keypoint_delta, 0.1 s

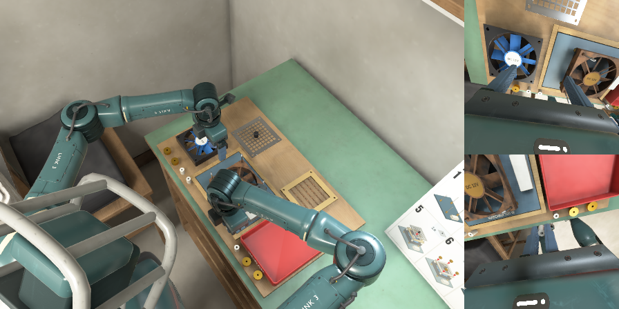R -36 949 393, 0 100 0, 56 0 -83, 13. L -86 950 647, 1 100 0, 56 0 -83, 95. Base. Camera 1854, -2 84 54, 100 3 0

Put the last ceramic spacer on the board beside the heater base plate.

R498541497507500489493500510 L500500500509501488492500512 B500500500
